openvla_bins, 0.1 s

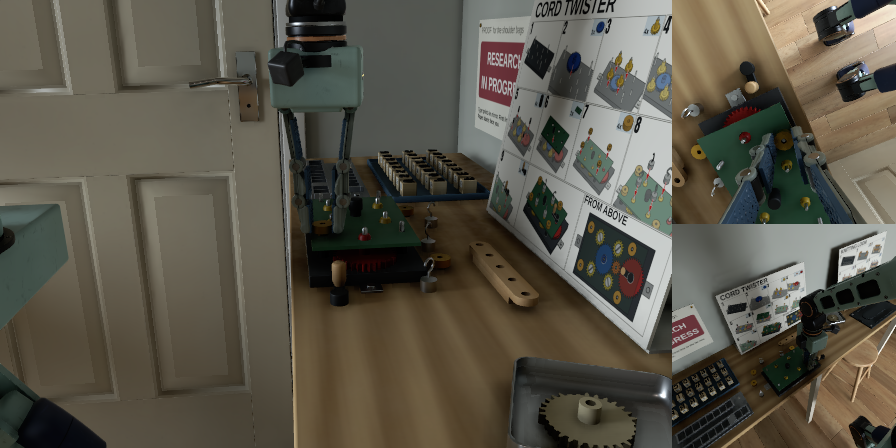R -16 -13 687, 2 95 31, -100 0 9, 22. Base. Camera 261, -2 -95 -30

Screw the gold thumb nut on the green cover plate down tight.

128 128 128 129 168 141 25 128 128 128
